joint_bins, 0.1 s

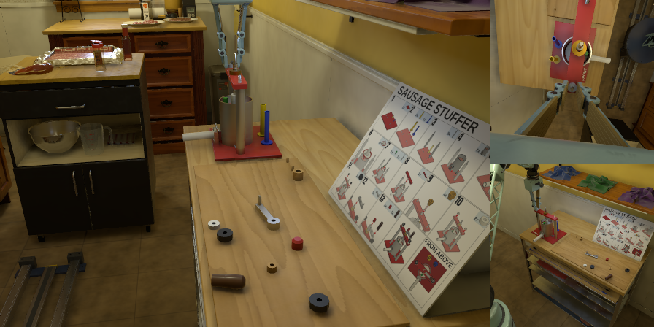R joints -27 42 76 0 62 -63, 834 416 1110, 0 0 -100, -100 0 0, 22. Torso joints 147. Base. Camera 656 -946 1378, 14 90 -41, 99 -16 -1

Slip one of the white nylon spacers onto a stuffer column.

128 128 128 128 128 128 53 128 128 128 128
